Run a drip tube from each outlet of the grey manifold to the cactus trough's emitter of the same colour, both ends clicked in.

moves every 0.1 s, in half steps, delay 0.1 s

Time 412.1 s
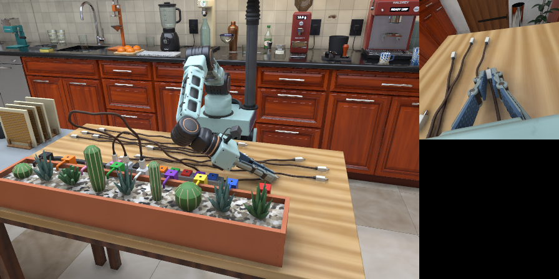C524 R542619451585553503504500400012e492547530

hold
hold
hold
R501476518499498503500
R499450538
R495422554494494509500
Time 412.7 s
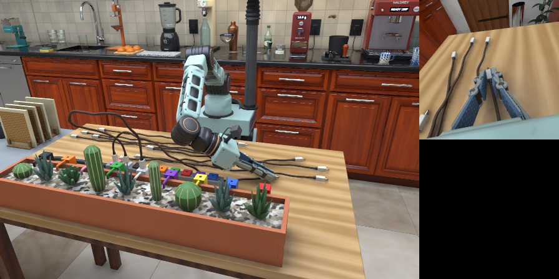C524 R542616454584554503504500400012e492541533

R486414558489488516500
R468408559482480525500
R448414553477476532500
R425426543477476535500
R410438533475474536500
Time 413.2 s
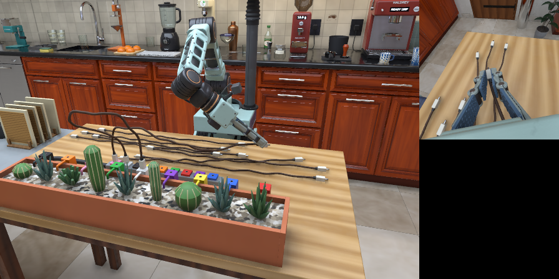C524 R536595467573568504517488402012e495523548

R400456523474474534500
R392464518475474536500
R394470515475476536500
R394472515475476536500
R394472517475476536500
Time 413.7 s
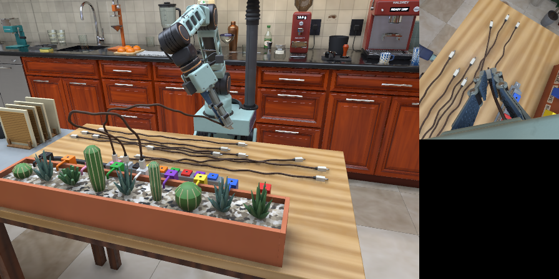C524 R506582474544590497548474416012e496512562

R395474516475476536500
R396474518473474537500
R393476520473474537500
R394476522473476537500
R394478522474476534500
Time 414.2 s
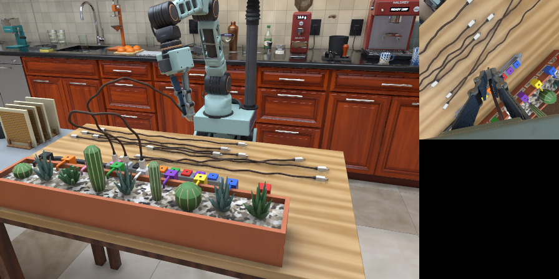C524 R477575478514597480574476437012e497505577

R396480521474476534500
R395480519473476537500
R393484516473476537500
R395492505474478534500
R394506480478480530500
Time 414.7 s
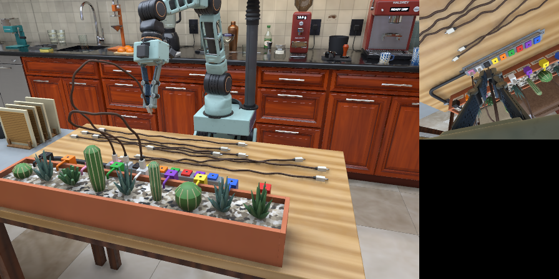C524 R451570483493591458590488459012e499501588

R397516453482484525500
R413532422490490515500
R435542404
R452548393
R467546399
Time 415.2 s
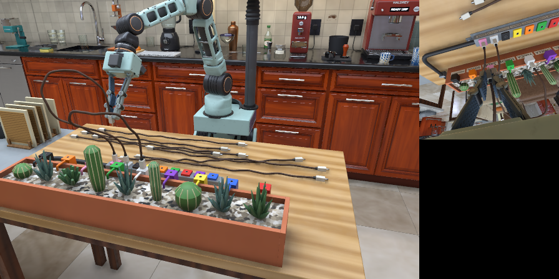C524 R426576468484583446596500471012e488507576

R477540411
R482534424
R488524444
R493518462
R498508480
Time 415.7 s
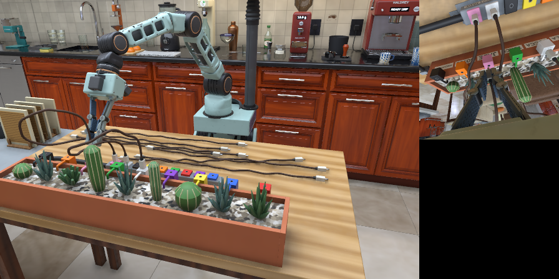C524 R419586446483583446596500471012e479520558

R500502493
hold
hold
R500500500
hold
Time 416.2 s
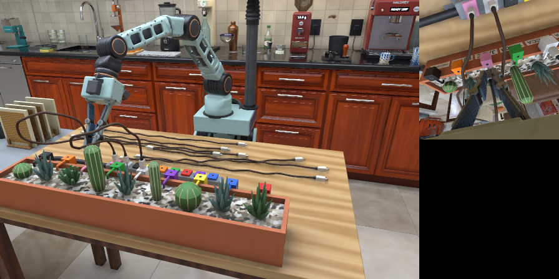C524 R418587444483582446596500471012e478522556

hold
hold
hold
hold
hold
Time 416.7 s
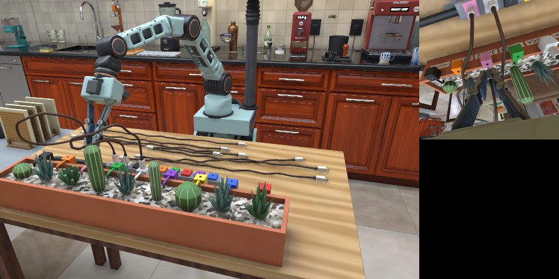C524 R418587444483582446596500471012e478522556

hold
hold
R498506501
R498514501500502500500
R498516501
R500512500
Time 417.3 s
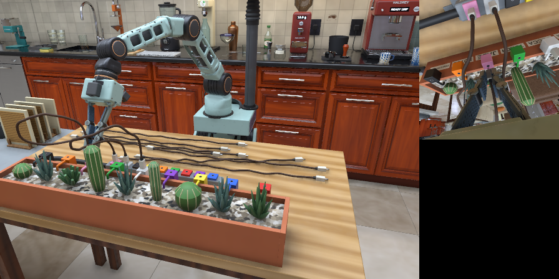C524 R418589444483582446595500470012e478522555

R500506500
hold
hold
hold
hold
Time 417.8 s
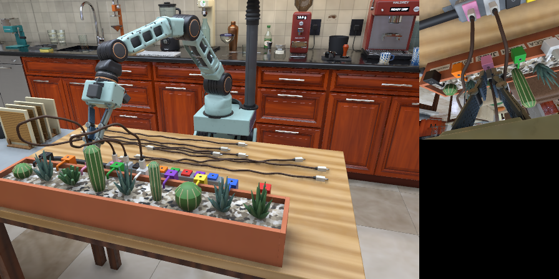C524 R418589444483582446595500470012e478522555

R500516500502500499500
R500532500503500498500
R500546500507500496500
R500558500509500495500
R499566498510500494500
R499566498510500494500
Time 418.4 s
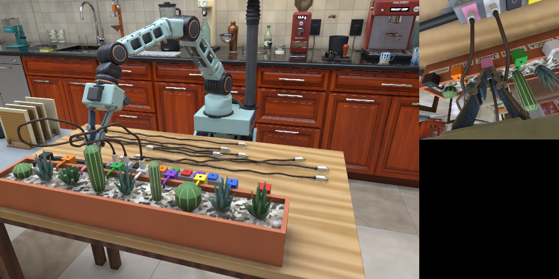C524 R418592444483582446595500470012e477523555

R499568498513500494500
R499564498
R500544500509500495500e501512486
R500522500505500497500
R500506500504500500500
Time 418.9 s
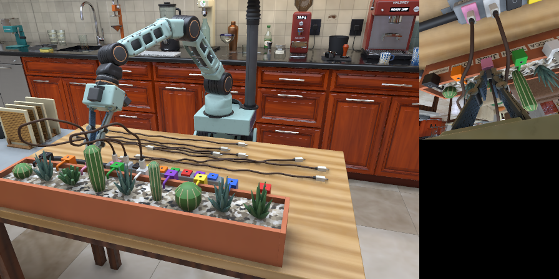C524 R418592444483582445595500470012e478523555

R500494500503500501500
R500492500500498500500
hold
hold
hold
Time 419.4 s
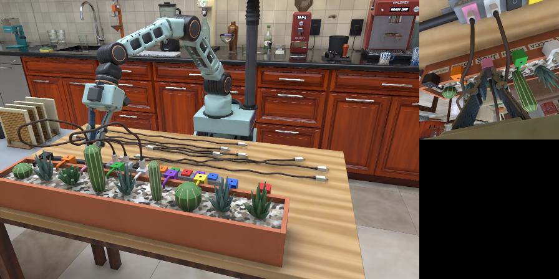C524 R418592444484582446596500471012e478523555

R500492500498500501511
hold
R501496502
hold
hold
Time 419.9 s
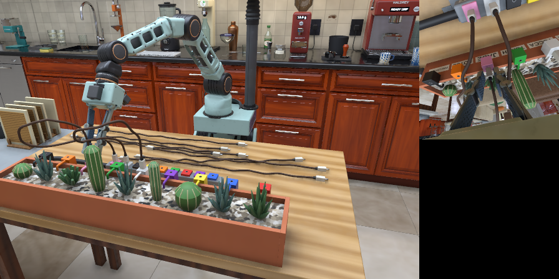C524 R418590444483582445596500471023e478522555

hold
hold
hold
R506476517500500500504
R512450535
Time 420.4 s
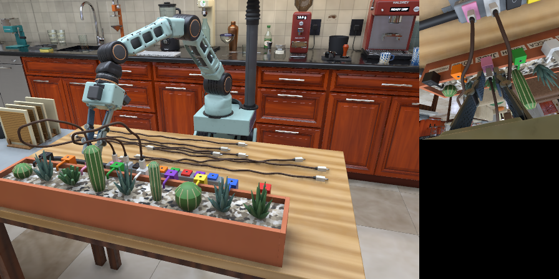C524 R418590444483582445596500471023e478522555

R517424555
R521416566
R525412581
R529418590
R533432601
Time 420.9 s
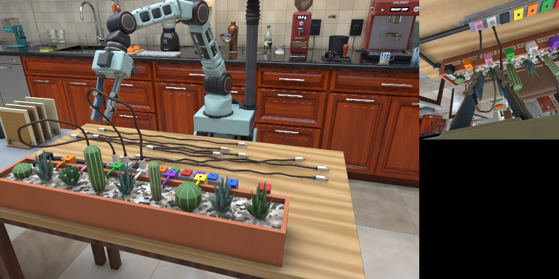C524 R425567465483581444596500471027e488507575

R536448607504498500500
R534466599514490508500
R528480586525480515500
R526492566533474520500
R523502549537470522500
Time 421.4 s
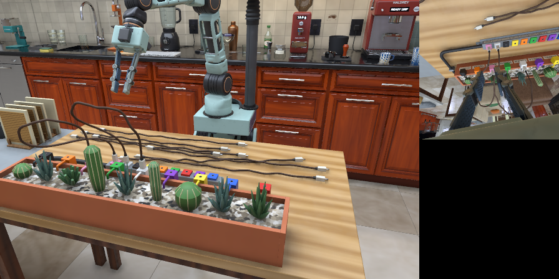C524 R432558488481586452598511481027e498501591

R524512539538468524500
R525522534539468526500
R527534521539470526500
R526540508538470524500
R524548493538468524500
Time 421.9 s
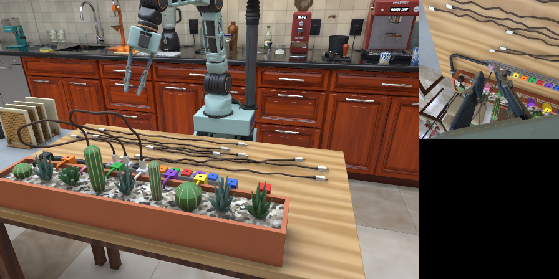C524 R439564497470592476592535517027e501500592

R518548484536470525500
R518550480536470525500
R515550479536468525500
R513550478535470523500
R512552481535470523500
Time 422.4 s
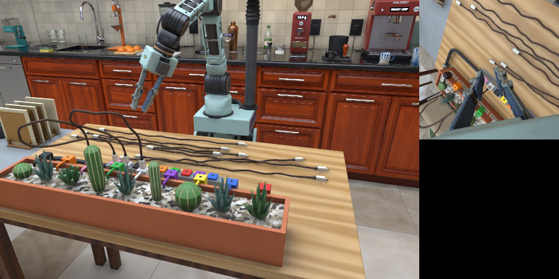C524 R444577492452588495572542556027e501503581

R509552483536470525500
R508552486536468525500
R507554489535468523500
R504556491535470523500
R500554493533470524500
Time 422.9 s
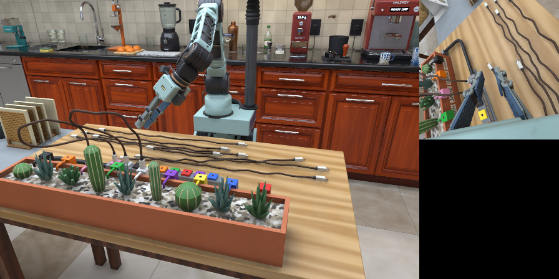C524 R446593488431572506539530587027e503510565

R498558497533470524500
R496562500529474520500
R493564500524480516500
R492556502515488510500
R492540502504496502500
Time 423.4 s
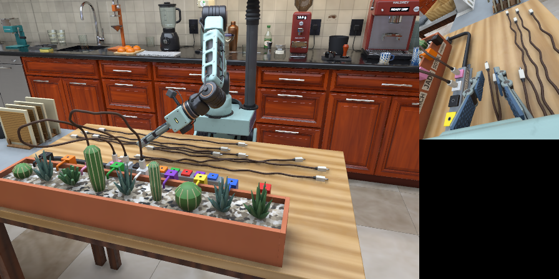C524 R445608488418557506516512598027e505515555

R495522503
hold
hold
hold
R493514504500498496500
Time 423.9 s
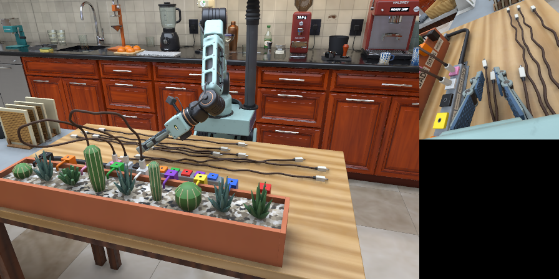C524 R444612488418557506515512598027e505517553

R486526508498498492500
R488528507498498492500
R495522503499498494500
R500514500
R500506500
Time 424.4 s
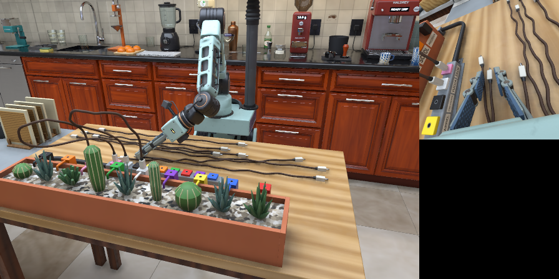C524 R442618489421561503514512598027e503517553

hold
hold
R500502500500500500473
hold
hold
hold
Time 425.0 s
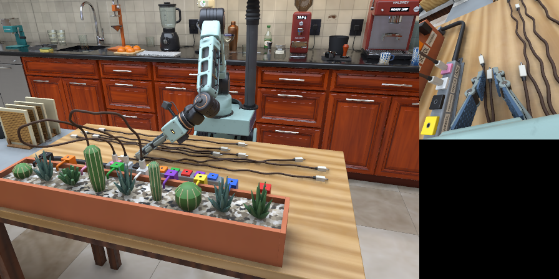C524 R442618489421561503514513598013e504517553

hold
hold
hold
hold
R503472498498502497500
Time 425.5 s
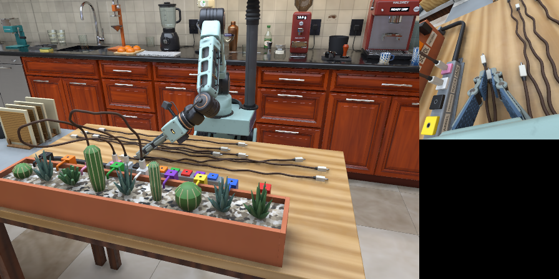C524 R442618489421561503514513598012e504517553

R507444496493506492500
R513430494482516485500
R517440497471526480500
R523448500467532476500
R528456504466532474500
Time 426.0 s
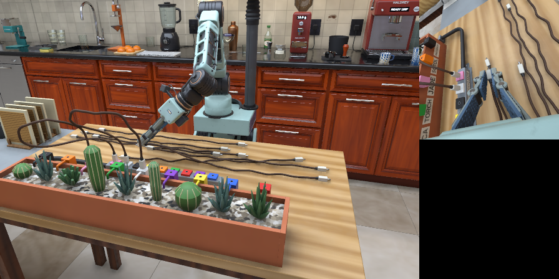C524 R446603488432573503534528590012e502510564

R530466507467532476500
R535470512465534477500
R538476512464532475500
R539482514466530474500
R539486514466532474500
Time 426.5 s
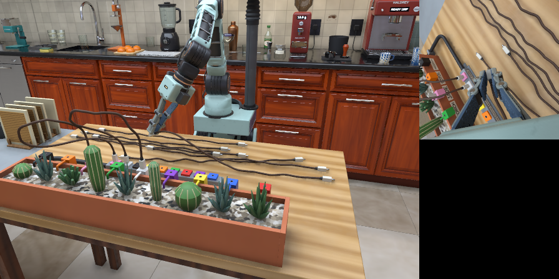C524 R455595491449586496562541567012e503505574

R539490507466532474500
R536496494467532476500
R530498484466532474500
R516502472464532475500
R502506464464532475500
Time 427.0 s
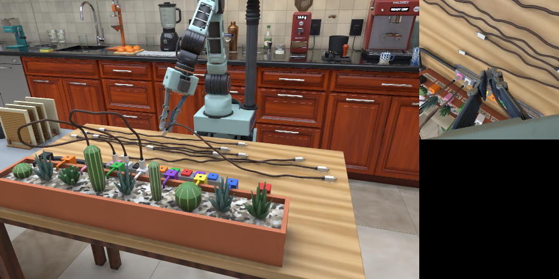C524 R464594489468592478589537527012e504501587

R494510459464532475500
R490512460464532475500
R486514462464530475500
R483514464464530475500
R482512462465530477500
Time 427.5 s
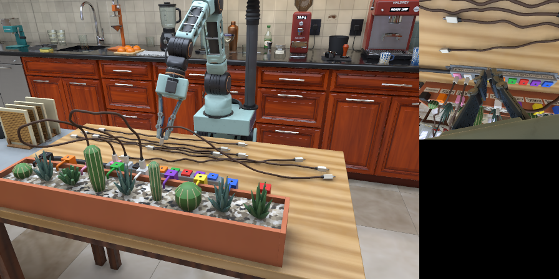C524 R462596479480588458598519492012e502501587

R480514456468530477500
R476518444476522484500
R476518437486512492500
R482516443
R487510459
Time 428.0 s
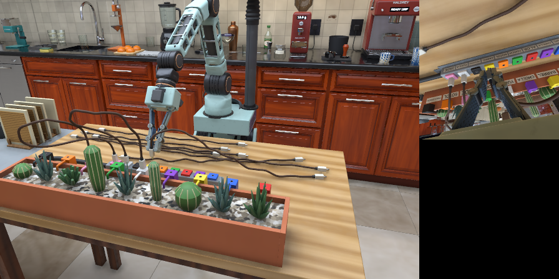C524 R456601465482581444595500470012e497504579

R494504478
hold
hold
R500500500499500498500
R500500500
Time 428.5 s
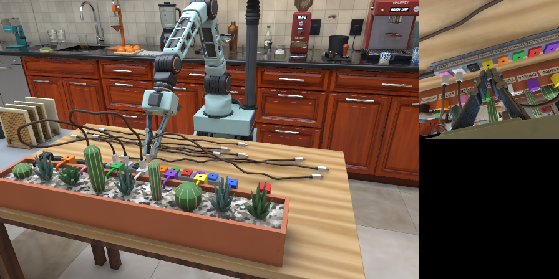C524 R455602461483580443596500470012e495506574

hold
hold
hold
R500504500
R502510499503500501500
R502512499
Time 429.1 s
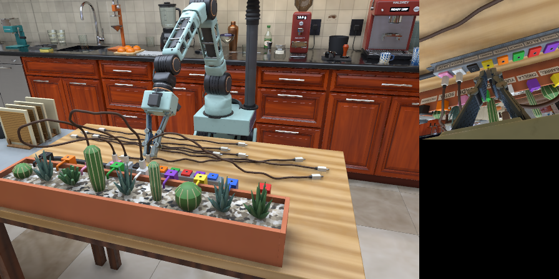C524 R455602461483580443596500470012e495506574

R502512499
hold
hold
hold
R501514502
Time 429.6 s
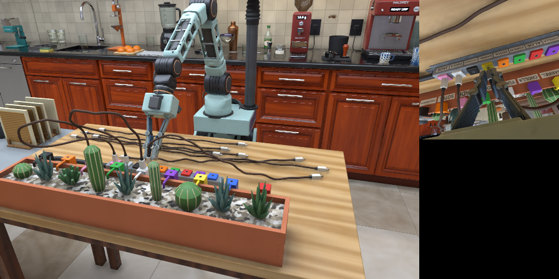C524 R455604461482581444595500470012e495507573

R501526502502498499500
R500538504505498497500
R502548503510500497500
R502554503
R502552503511500496500
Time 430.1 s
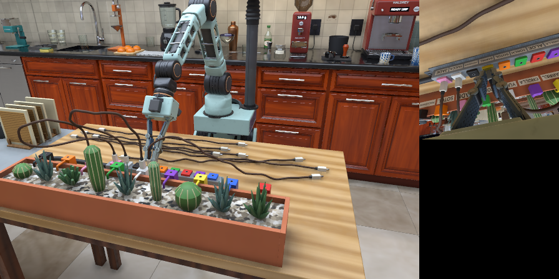C524 R455606461482580443596500471012e494507572

hold
R502550503
R502534503510500497500
R501516502506500499500
R501504502503500498500
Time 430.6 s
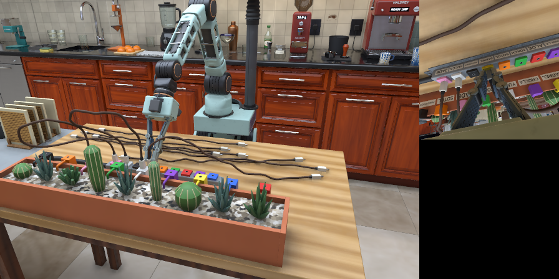C524 R455606461482580442596500471012e494507573

R501496502502500499500
R501494502
hold
hold
R501494502500500500511
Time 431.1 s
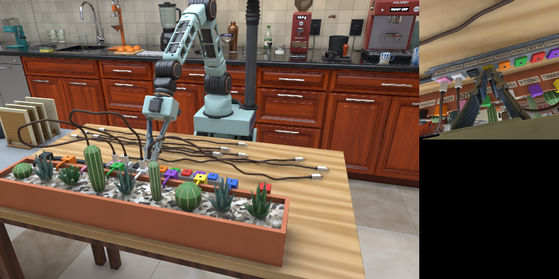C524 R455606461483580443596500471012e494507573

hold
hold
hold
hold
hold
R512486523
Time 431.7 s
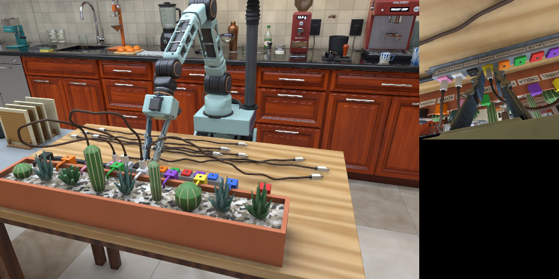C524 R455605461483580443596500471023e495507573

R528472546
R556462555504504495500
R580468547513506490500
R591476531524512481500
R586484511530518472500
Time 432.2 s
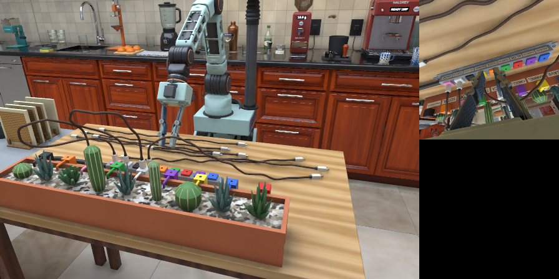C524 R469598472485584448595497468023e502502584

R584494496537522468500
R585498491539524467500
R583500490537524468500
R583500487535524469500
R585502486535526469500
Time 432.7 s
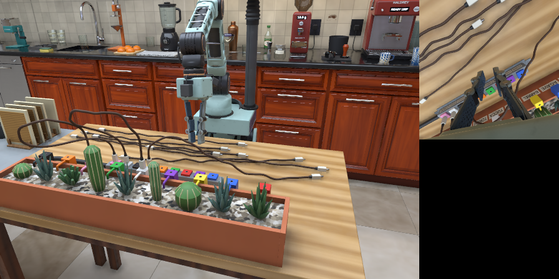C524 R494596472506598484581486443023e503508568

R588504487534526468500
R589504488533526469500
R593504488531528470500
R596506489529530471500
R597506491528530469500
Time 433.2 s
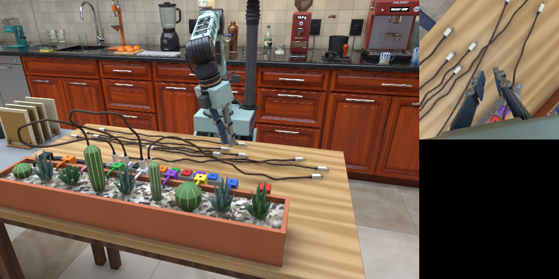C524 R519597469532594509559488420023e503520550

R603506492525532468500
R609506490524534469500
R614506492521534469500
R614508492518534468500
R614508492515534467500
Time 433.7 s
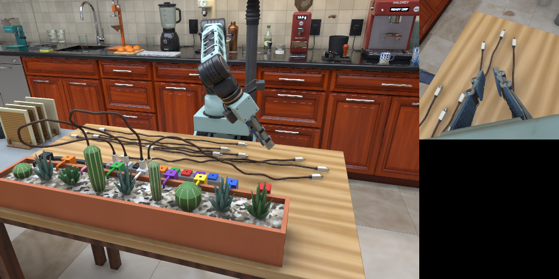C524 R549599467561578514529495404023e505526543

R614512487513534467500
R606526474509532469500
R590538460505526474500
R555548448503518482500
R524550446501510490500
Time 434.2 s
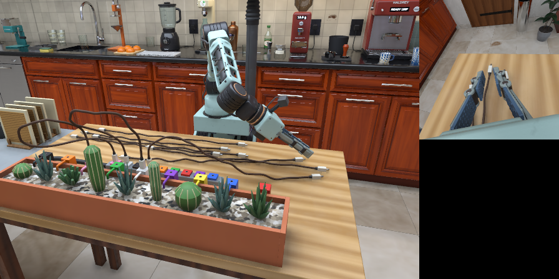C524 R574606459581559503503501400023e507532538

R498540454
R492528467497502499500
R492514484
hold
hold
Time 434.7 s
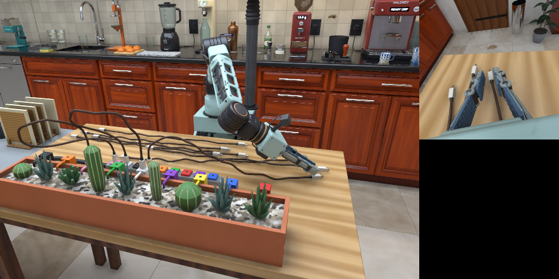C524 R573613452582558502502500400023e506540532

R500500500
R502504499
R509514499
R516524500
R513526502
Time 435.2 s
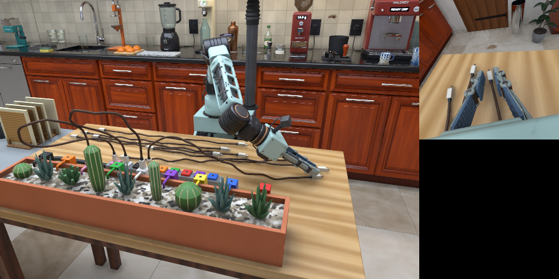C524 R575615452582558501501500400023e507540532

R505522501499500498500
R501514502
hold
hold
R499502498501500502490
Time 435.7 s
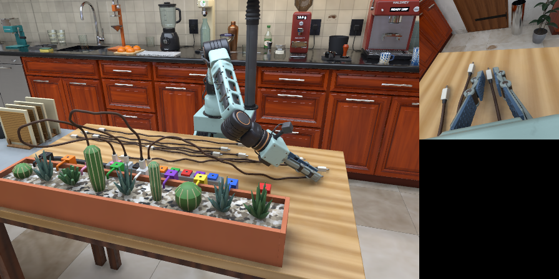C524 R576618452582557501501500400023e507542531

R499502498501500502490
R500502500500500500477
hold
hold
hold
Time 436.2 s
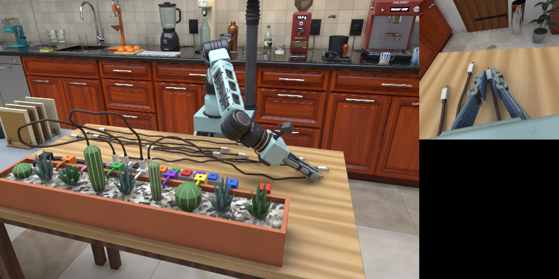C524 R576618452582557501501500400012e507542531

hold
hold
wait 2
R493472500499500503500
R485442498498498504500
R466420497491490512500
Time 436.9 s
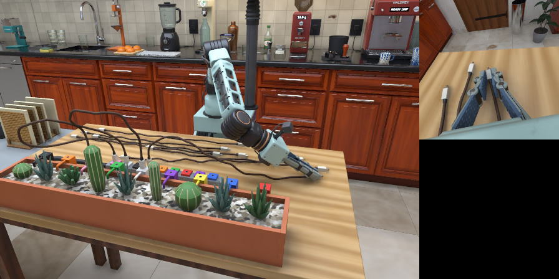C524 R575617452582557501501500400012e507541531

R448420499484484524500
R433426501478478530500
R426438505474474534500
R421452505475474536500
R419460509474474539500
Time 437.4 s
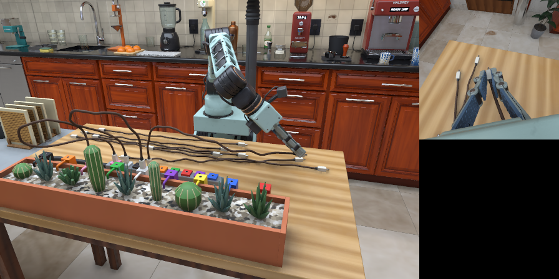C524 R560597452567574502519485403012e508532538

R416466508474472539500
R417468510473472537500
R418470512473474537500
R421470513473474537500
R419472514474474539500
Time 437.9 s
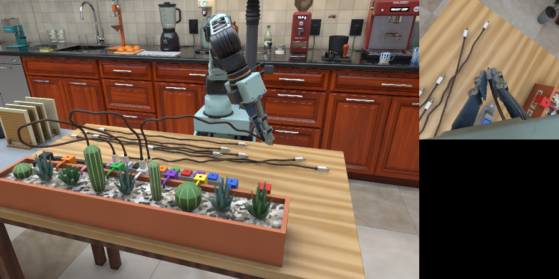C524 R536586454535593491552473419012e509520550

R416474511474474539500
R419476505473474537500
R420482495475474536500
R424490478474474539500
R427498464474474539500
